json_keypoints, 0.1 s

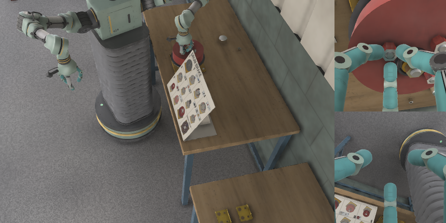R 444 -429 323, 1 1 -100, -93 36 0, 50, tips 0 -33 147, 28 16 147, -28 17 146. L 371 281 153, -6 13 -99, -99 -13 4, 17, tips 0 16 147, 14 -9 146, -14 -8 147. Base. Camera 1621 -578 1518, -52 31 -80, 51 86 0
{"right": {"points": [443.1, -429.6, 443.2, 476.4, -441.7, 323.3, 411.2, -416.2, 323.0], "thumb": [0.0, -33.4, 146.6], "index": [28.4, 16.4, 146.6], "middle": [-28.5, 16.5, 146.3]}, "left": {"points": [378.2, 266.0, 271.5, 352.7, 279.1, 153.5, 389.6, 283.9, 152.0], "thumb": [0.0, 16.4, 146.9], "index": [14.3, -8.9, 146.3], "middle": [-14.5, -8.1, 146.7]}, "base": [0.0, 0.0, 0.000]}

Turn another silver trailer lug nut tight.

{"right": {"points": [442.5, -429.8, 443.3, 476.1, -442.0, 323.4, 410.6, -416.3, 323.1], "thumb": [0.0, -33.7, 147.0], "index": [28.7, 16.0, 146.8], "middle": [-28.5, 16.7, 146.5]}, "left": {"points": [378.3, 266.8, 277.6, 353.4, 269.8, 158.4, 388.2, 293.7, 159.2], "thumb": [0.0, 19.4, 146.1], "index": [15.9, -9.5, 145.5], "middle": [-17.4, -9.1, 146.0]}, "base": [-0.2, 0.0, 0.000]}
